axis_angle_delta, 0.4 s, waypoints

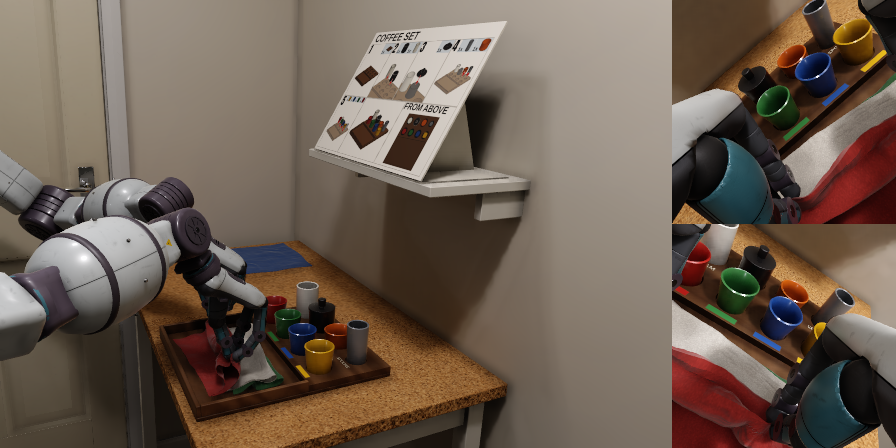R 574 -385 77, -7 2 -100, 99 -15 -7, 0, tips 21 48 153, 31 59 154, 5 59 154. L 618 -214 80, -6 2 -100, -94 33 6, 0, tips 21 -41 152, 29 -59 154, 6 -58 153. Base. Camera 190 -1264 570, 55 80 -26, 83 -56 4

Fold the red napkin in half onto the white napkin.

right position: 2.2 -0.2 -1.0; rotation: -0.11 0.95 -0.28 0.9; thumb: 0.5 2.9 -1.3; index: -0.2 -1.8 -0.9; middle: 0.2 -0.9 -0.5
left position: 2.3 -0.3 -1.0; rotation: -0.02 1.00 0.03 1.0; thumb: 0.3 -2.5 -0.8; index: 0.0 1.7 -0.9; middle: 0.1 0.6 -0.4
base: 0.0 0.0 0.0
